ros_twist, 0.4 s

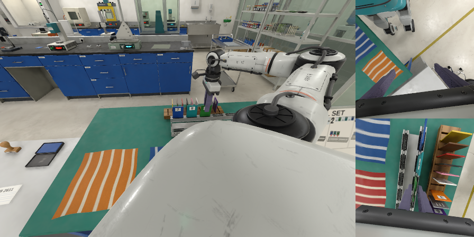R 229 -635 131, 0 0 -100, 54 -84 0, 18. L 406 173 338, 0 0 -100, 0 100 0, 128. Base. Head -62 42. Camera 109 -74 549, 35 -66 -67, -88 -47 0

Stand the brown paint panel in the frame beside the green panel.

right_twist: {linear: {x: 0.000, y: 0.000, z: 0.025}, angular: {x: 0.00, y: 0.00, z: 0.00}}
right_gripper: {position: 0.018}
left_twist: {linear: {x: 0.000, y: 0.000, z: 0.000}, angular: {x: 0.00, y: 0.00, z: 0.00}}
left_gripper: {position: 0.128}
cmd_vel: {linear: {x: 0.000, y: 0.000}, angular: {z: 0.000}}
head: {pan: 0.00, tilt: 0.00}
